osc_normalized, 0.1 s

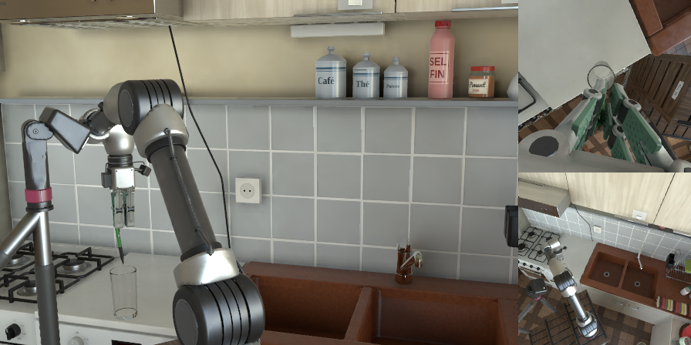R 266 541 1073, -1 -1 -100, -5 -100 1, 9. Camera -125 -977 1483, 46 87 -18, 88 -47 -2

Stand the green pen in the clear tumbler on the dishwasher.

[0.004, 0.010, -0.080, 0.000, 0.000, 0.000, 0.92]
